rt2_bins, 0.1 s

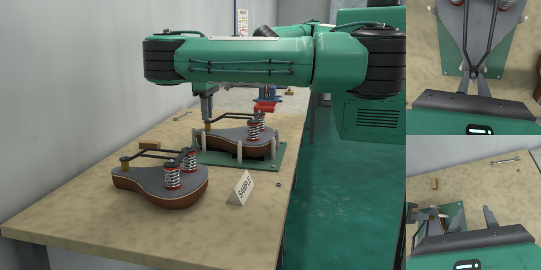R 514 -245 191, 61 1 -79, 2 -100 0, 46. L 532 -57 124, 0 0 -100, 3 100 0, 20. Base. Camera 118 969 414, 37 -88 -31, -93 -38 -3

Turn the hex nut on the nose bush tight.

0 128 128 128 128 128 128 149 128 128 128 128 129 171 209 128 128 128
